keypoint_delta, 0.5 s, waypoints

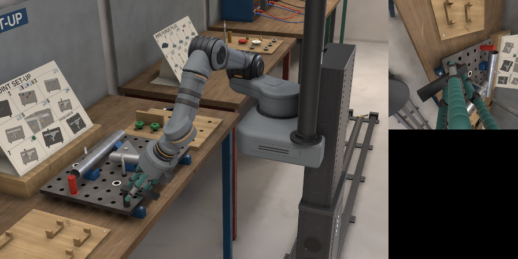R -217 836 1254, -53 82 23, -85 -49 -19, 35. Base. Camera 917, -2 45 89, 100 4 0

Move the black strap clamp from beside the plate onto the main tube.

R495449507491494497509505501 B500500500
